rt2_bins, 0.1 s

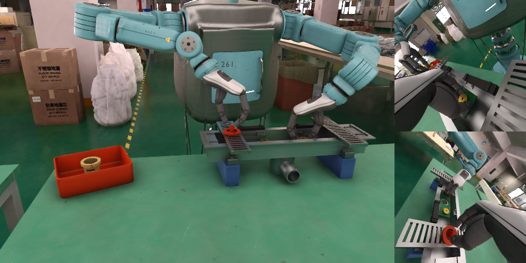R 452 -149 165, 3 4 -100, 65 76 5, 21, tips 15 29 124, 21 65 125, 4 65 125. L 493 56 100, -1 -1 -100, 53 85 -1, 15, tips 20 -31 124, 21 -63 124, 3 -59 124. Base. Camera 1185 -458 438, -90 26 -36, 28 96 -1

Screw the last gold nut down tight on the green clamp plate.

0 128 128 127 128 128 128 199 128 128 128 128 128 128 128 128 128 128 128 128 128 127 127 249 130 135 130 128 124 129 128 125 129 128 128 128
